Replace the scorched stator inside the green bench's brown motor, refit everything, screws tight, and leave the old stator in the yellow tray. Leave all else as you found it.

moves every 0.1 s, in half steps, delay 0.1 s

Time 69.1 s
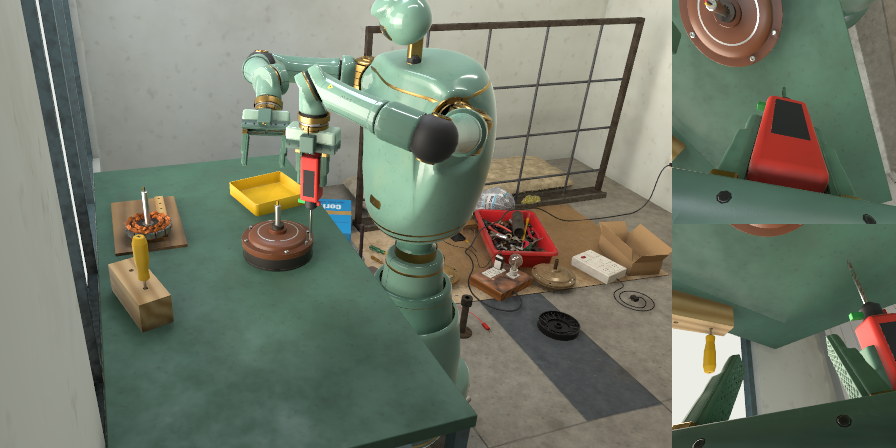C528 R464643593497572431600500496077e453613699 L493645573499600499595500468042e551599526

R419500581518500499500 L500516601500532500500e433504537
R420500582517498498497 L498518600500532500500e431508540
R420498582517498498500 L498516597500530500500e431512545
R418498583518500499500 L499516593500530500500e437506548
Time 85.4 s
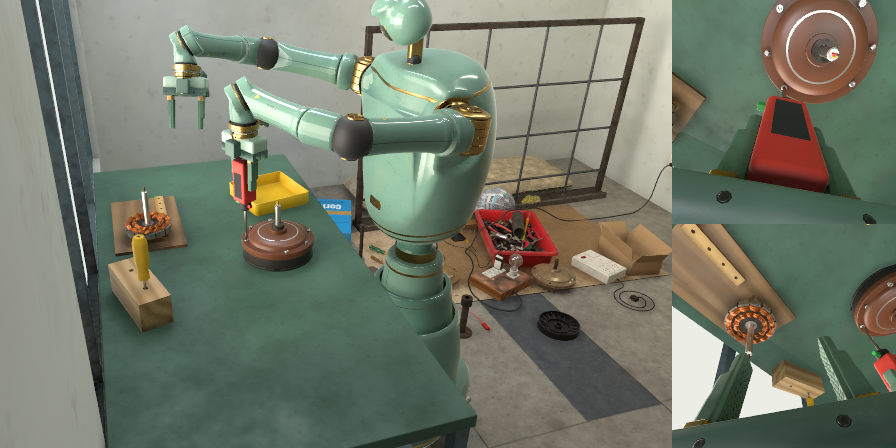C528 R409643647499594466600500496063e454608719 L453659595499600499575500433042e514611556

L500508500
hold
hold
hold
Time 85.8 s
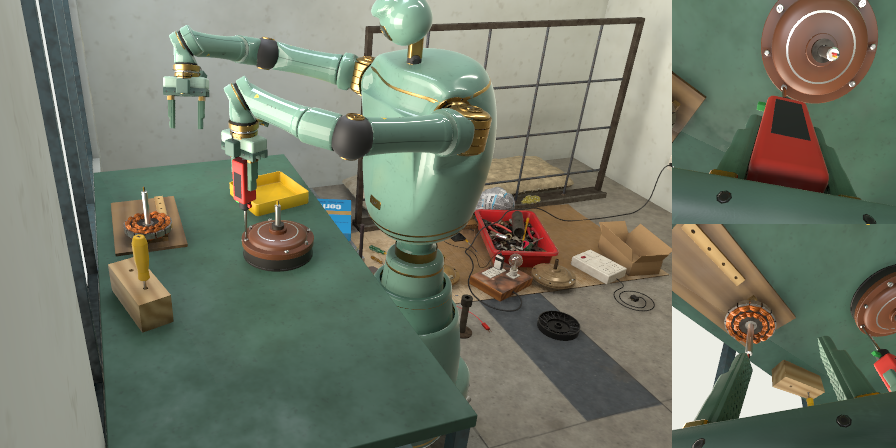C528 R409643647499594466600500496063e454608719 L453659595499600498575500433042e514610556

L501508498
hold
L500508500
hold
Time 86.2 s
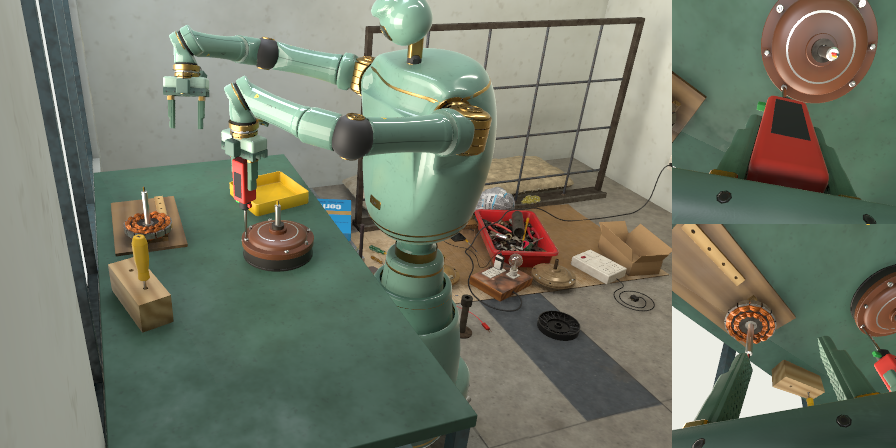C528 R409643647499594466600500496063e454608719 L453659595499600499575500433042e514610556

hold
hold
L501508498
hold
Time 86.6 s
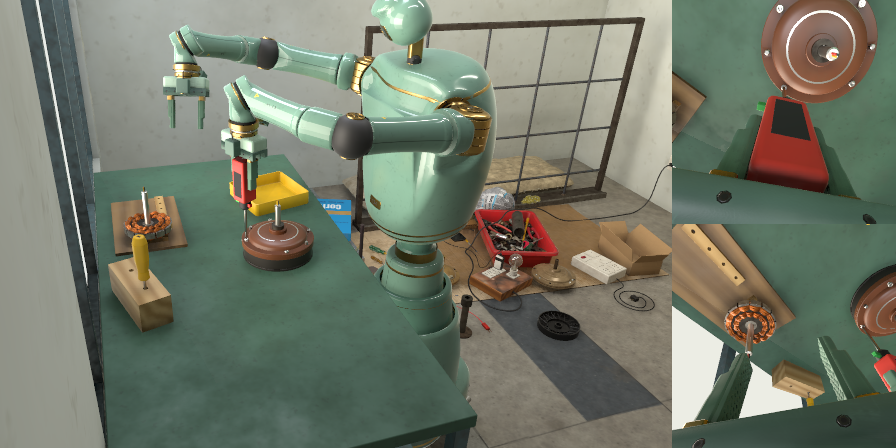C528 R409643647499594466600500496063e454608719 L453658595499600498575500433042e514610556

L500508500
hold
L502508501
hold
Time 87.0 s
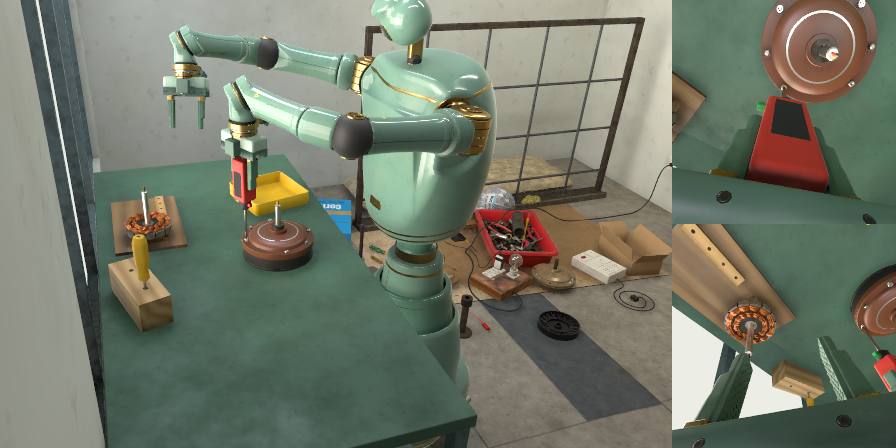C528 R409643647499594466600500496063e454608719 L453658595499600499575500433042e514610556

L501508498
L501508498
hold
hold
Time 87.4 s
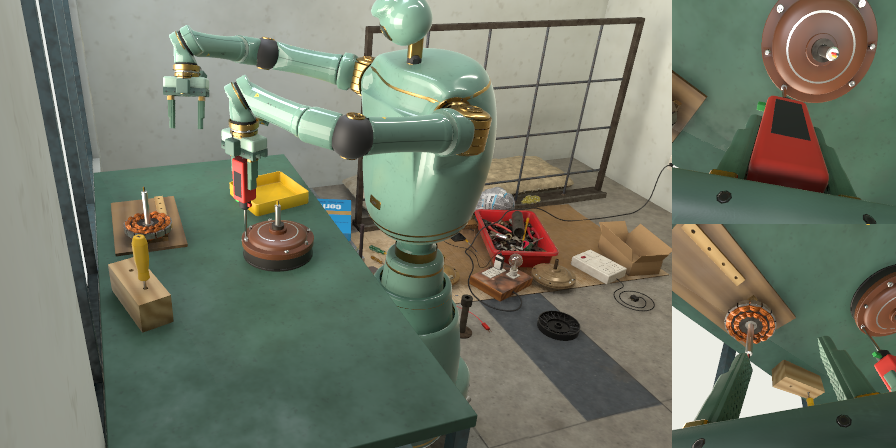C528 R409643647499594466600500496063e454608719 L453658595498600499575500433042e514610556

hold
hold
hold
hold
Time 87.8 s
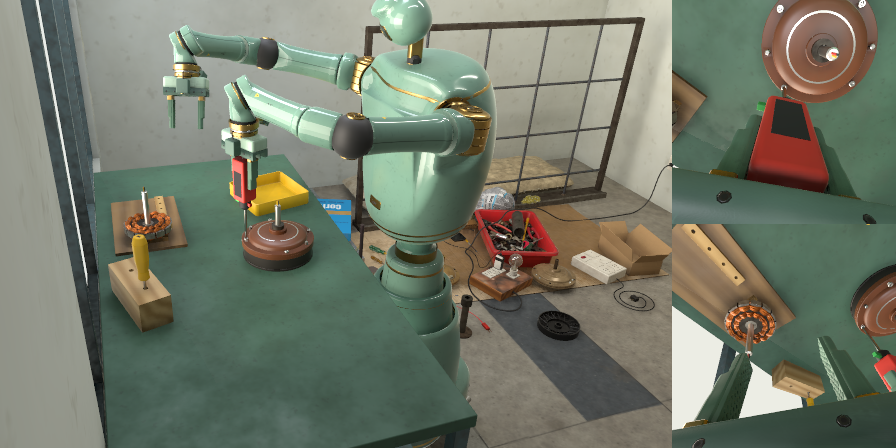C528 R409643647499594466600500496063e454608719 L453658595498600499575500434042e514610556

hold
hold
hold
L500500500
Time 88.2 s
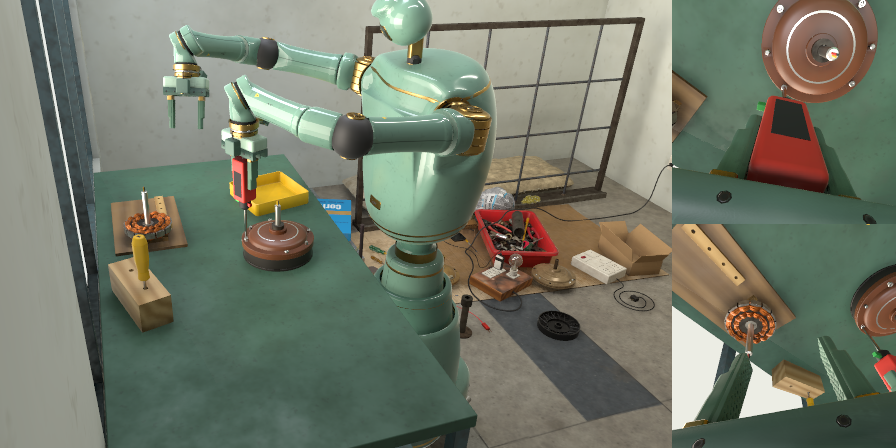C528 R409643647499594466600500496063e454608719 L453658595498600499575500434042e515610556

L501494498
L502490497
L505486494
L507486488
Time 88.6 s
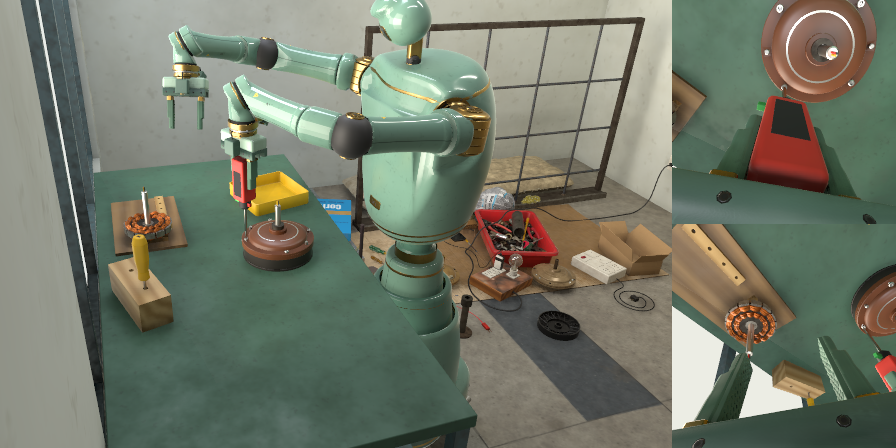C528 R408643647499594466600500496063e454608719 L452658595499600499575500434042e515610556

L509486482
L513478480
L523470477
L550476475
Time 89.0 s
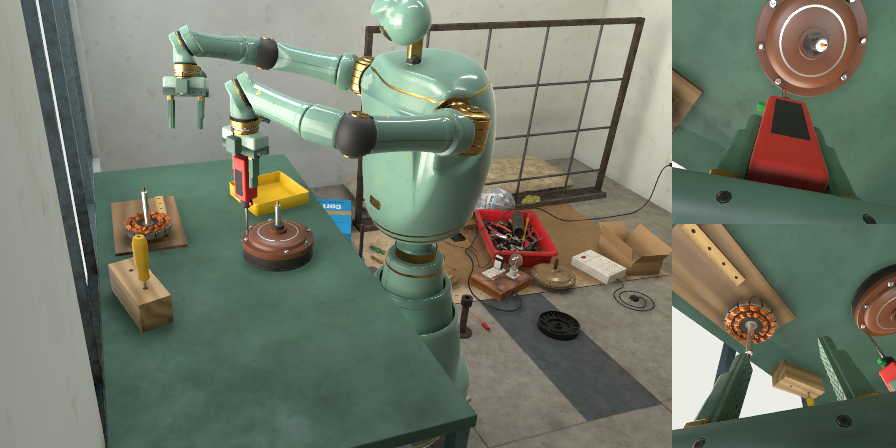C528 R408643647499594466600500496063e454608719 L454655592499600499575500434042e517608553

L575488475
L591496475
L588498475500500497500
L570498481
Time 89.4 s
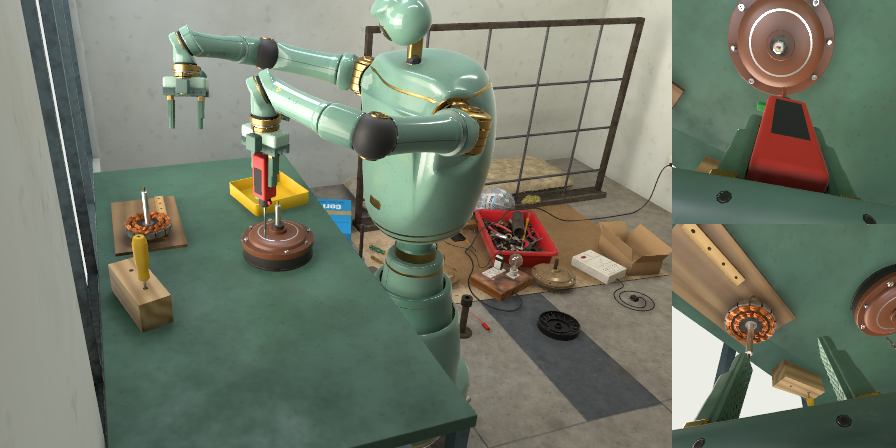C528 R409643647499594466600500496063e454608719 L468652586498600499575501433042e527605542

L550498488
L526498495
L508498499
hold
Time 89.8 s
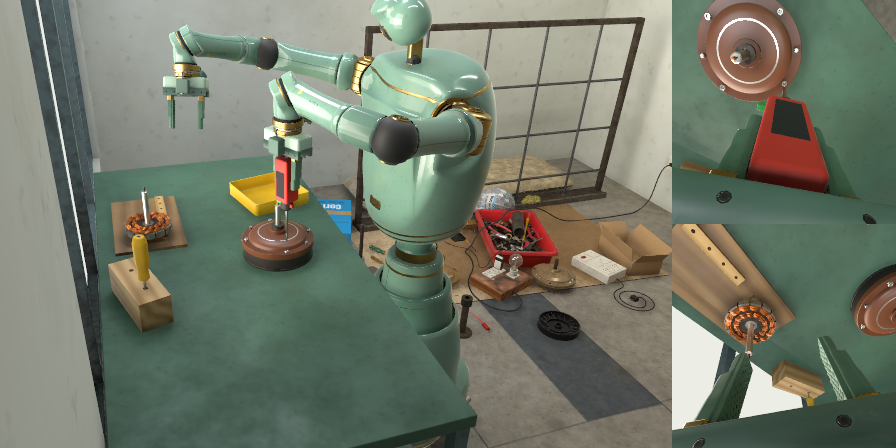C528 R409643647499594466600500496063e454608719 L479652583499600499575500433042e534603535

hold
L502500501
L501512498
L500526497
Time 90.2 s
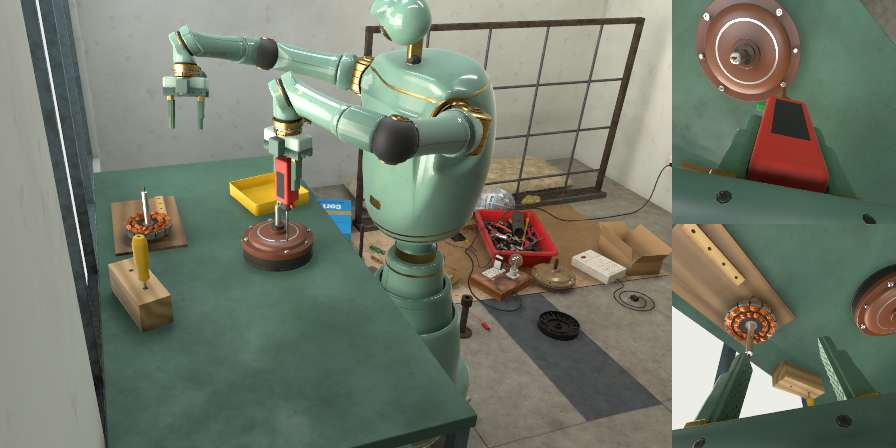C528 R409643647499594466600500496063e454608719 L479652583499600499575499433042e534603535

L498532499
L500530500502500501500
L502520501
L502512501
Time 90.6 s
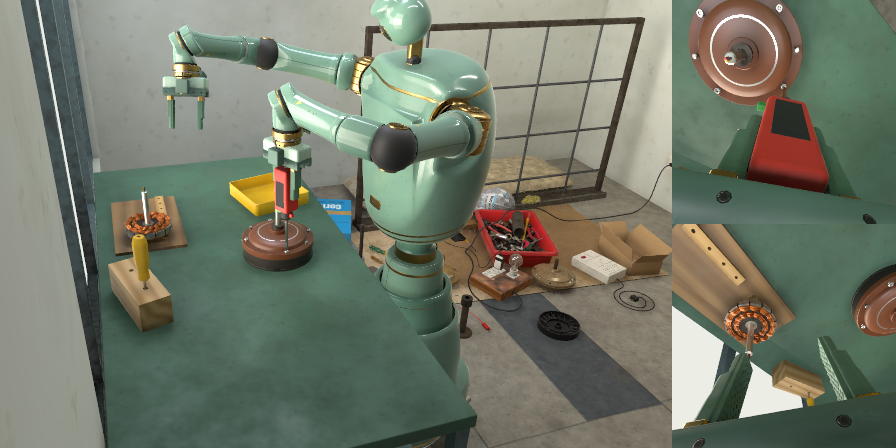C528 R408643647499594466600500496063e454608719 L478659582499600499575500433042e534608534

L502510501
hold
hold
L501508498
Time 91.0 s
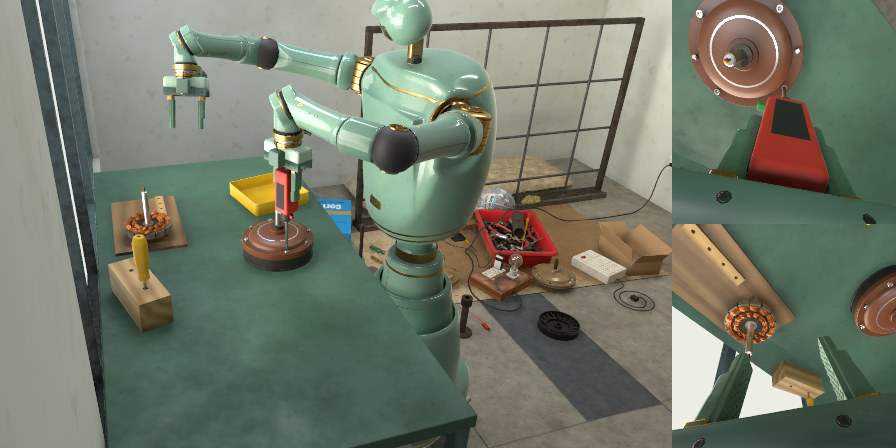C528 R409643647499594466600500496063e454608719 L478659583499600499575500433042e534608534

hold
L500506500
hold
hold
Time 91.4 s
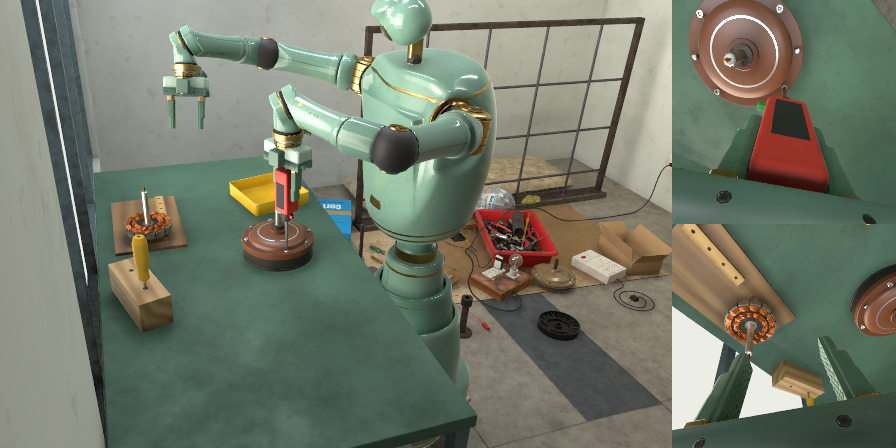C528 R409643647499594466600500496063e454608719 L478659582499600499575500433042e534608534

hold
hold
hold
hold
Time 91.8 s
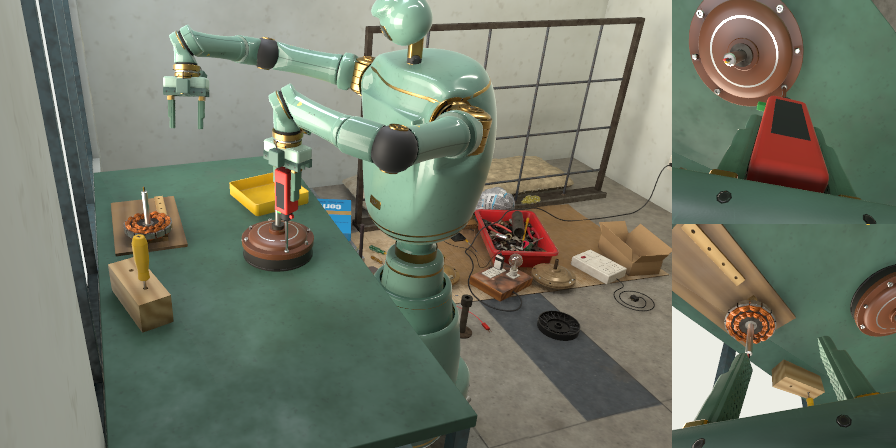C528 R409643647499594466600500496063e454608719 L478658583499600499575500433042e534608534

hold
hold
hold
L502508501
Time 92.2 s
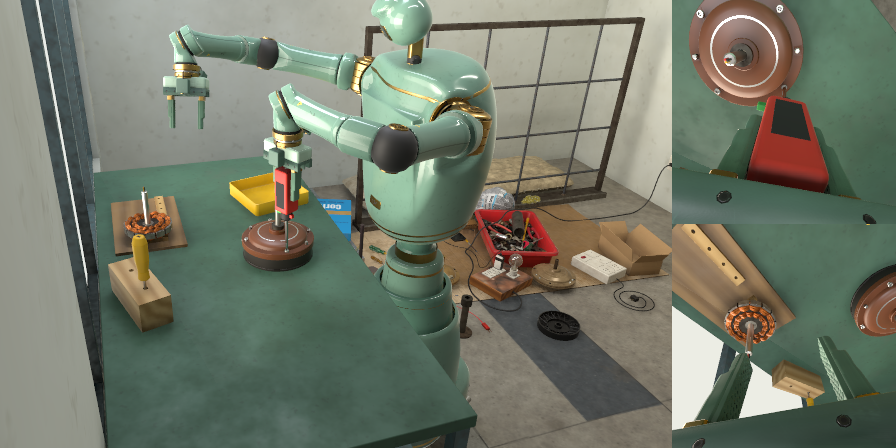C528 R409643647499594466600500496063e454608719 L478658583499600499575500433042e534608534

hold
L501508498
L501508498
hold
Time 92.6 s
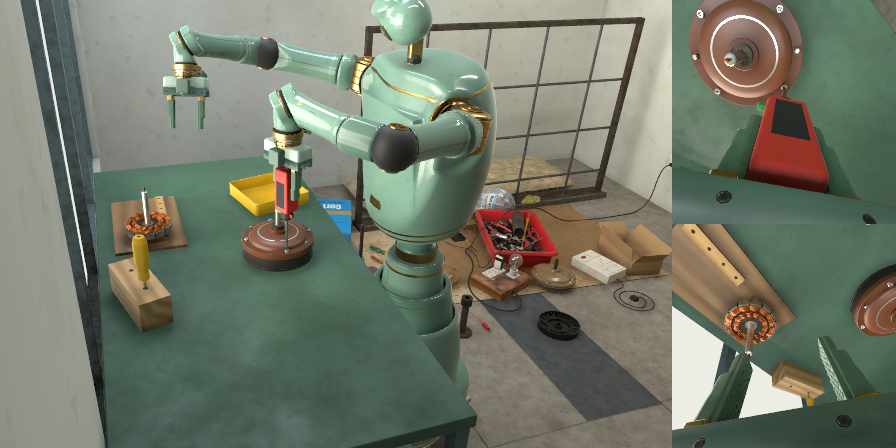C528 R409643647499594466600500496063e454608719 L478658583499600499575500433042e534608534

hold
L502508501
hold
L500508500
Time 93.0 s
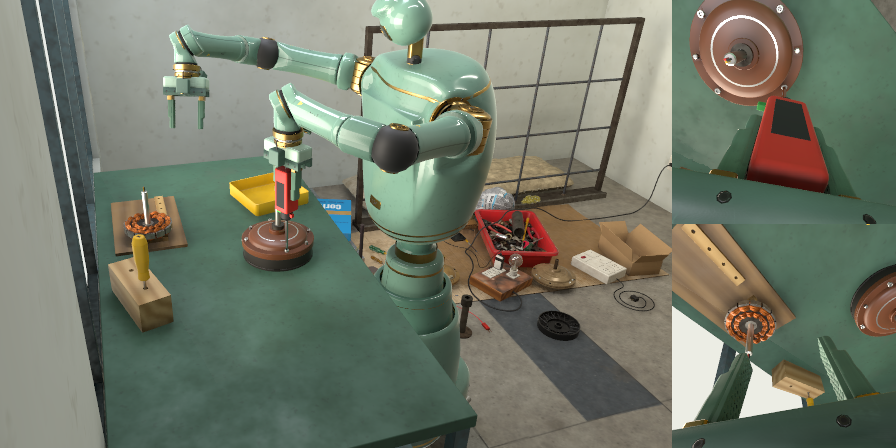C528 R409643647499594466600500496063e454608719 L478658582499600499575500433042e534608534

hold
hold
hold
L500506500
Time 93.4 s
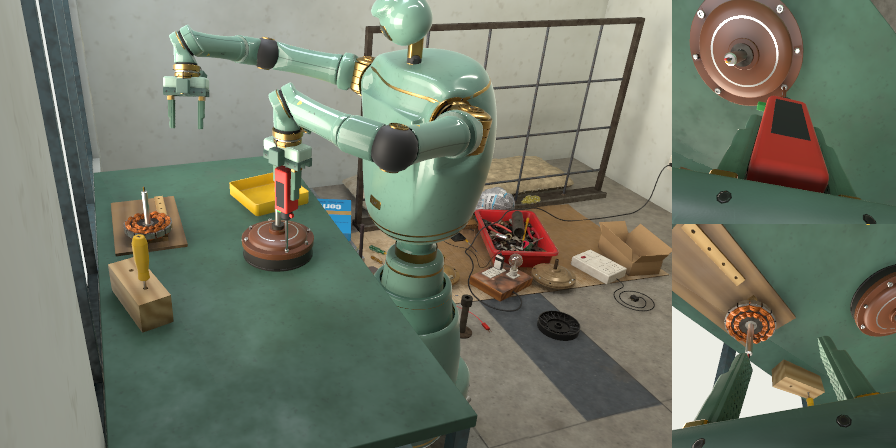C528 R409643647499594466600500496063e454608719 L478658582499600499575500433042e534607534

L502504501
hold
hold
L503506500
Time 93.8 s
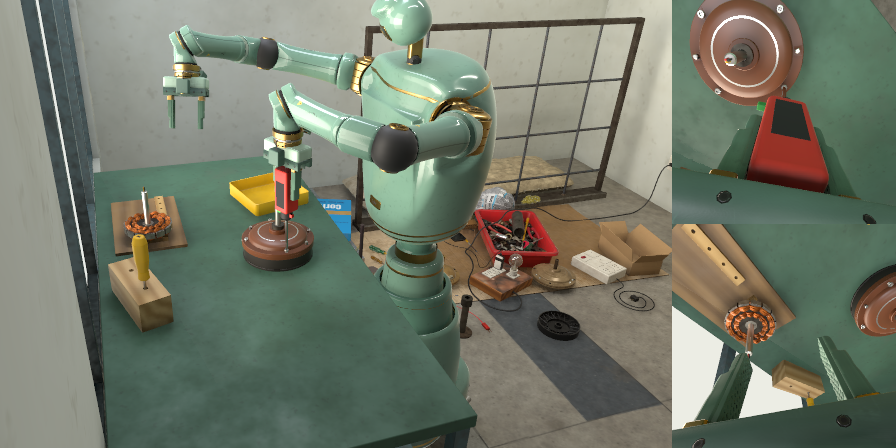C528 R409643647499594466600500496063e454608719 L478658583499600499575500433042e534607534

hold
hold
hold
L500500500
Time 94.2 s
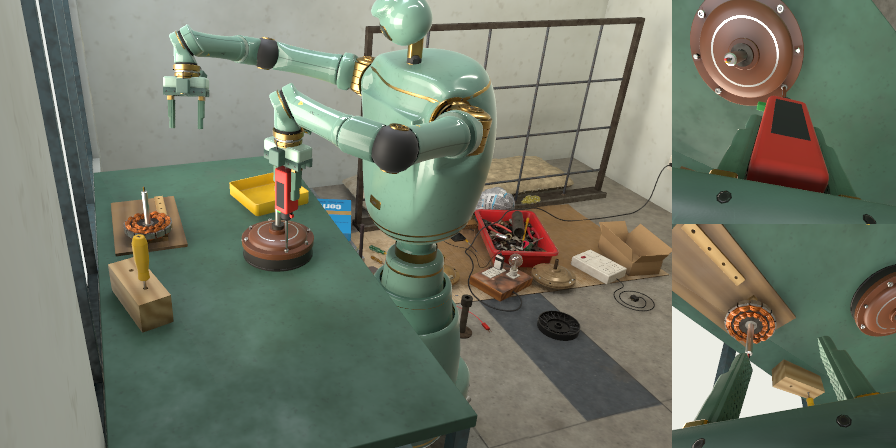C528 R409642647499594466600500496063e454608719 L478658583498600499575501433042e534608534

L502494501
L506488502
L512484504
L516486505
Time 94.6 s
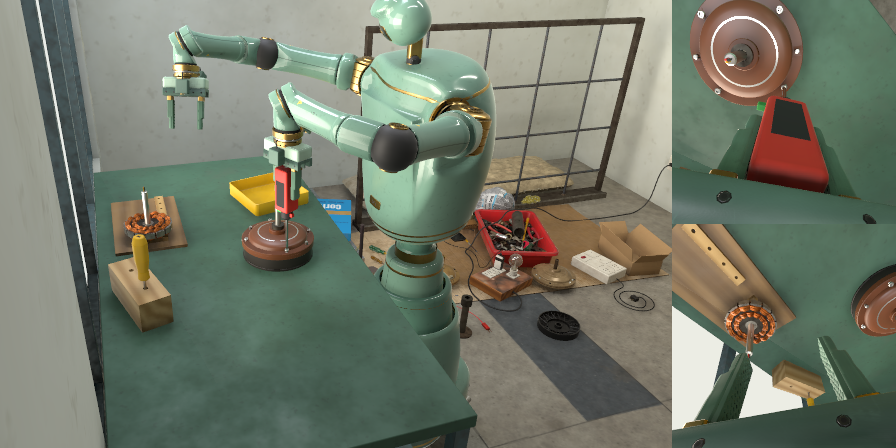C528 R408643647499594466600500496063e454608719 L479657583499600499575500434042e534607534

L518488506
L519480508
L519474508
L512480504
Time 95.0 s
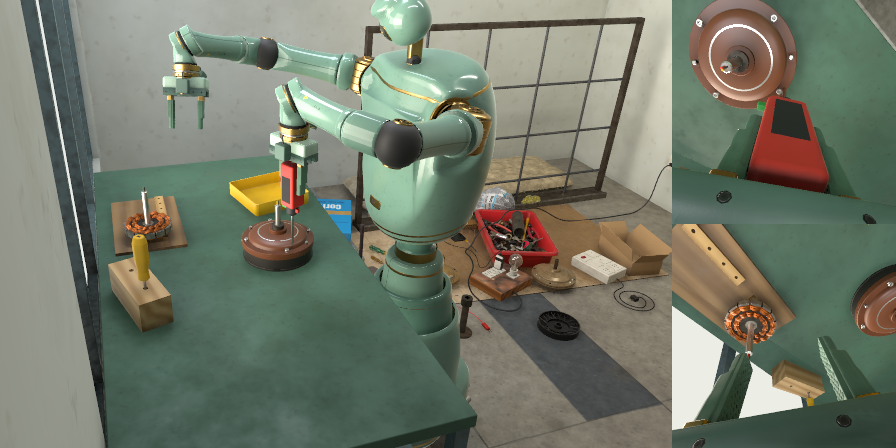C528 R409643647499594466600500496063e454608719 L482654584499600499575500434042e536604533

hold
L500496500
hold
R506500499 L502496497
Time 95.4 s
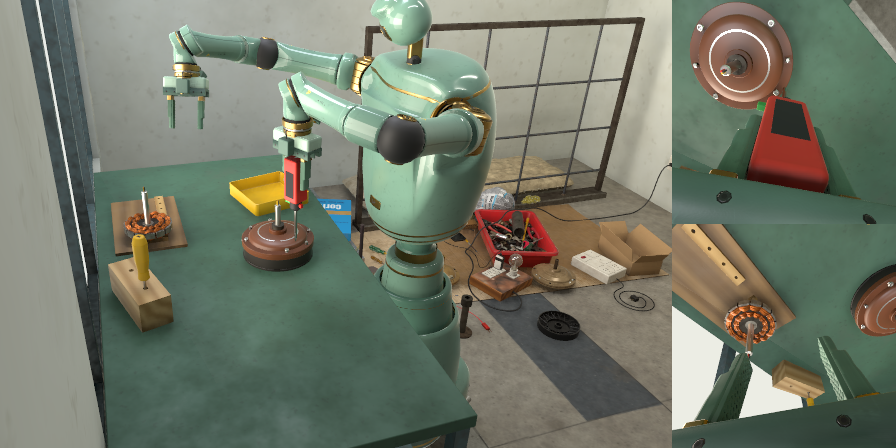C528 R409643647499594466600500496063e454608719 L483652584499600499575500434042e537602533

R519506492503500500500 L502496481
R536514480506500499500 L504496460
R558522464510500500500e501494496 L504496430
R576530455513500500500e500488487 L505496410
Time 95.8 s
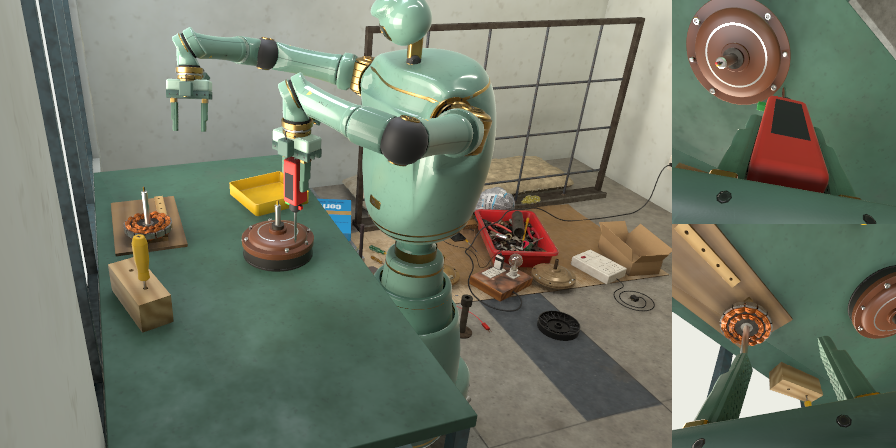C528 R412644645499595467600500496063e454608719 L484652580499600499575500434042e539603532

R584534451513500500500e497492478 L506496401
R584534451513500500500 L506496401
R587536451514498498500 L506494398
R587534451514498498500 L505492400
